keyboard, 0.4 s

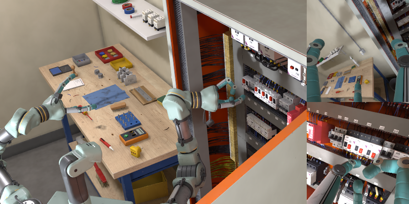R 198 931 1574, 99 11 11, -8 -25 97, 9, tips 0 0 146, 16 9 108, -16 9 108. L -387 895 1635, 74 7 67, 66 13 -74, 142, tips 0 82 147, 71 -41 147, -71 -41 147. Camera 2452, -6 50 86, 99 12 0

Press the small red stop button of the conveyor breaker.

R> a1 f1 w2
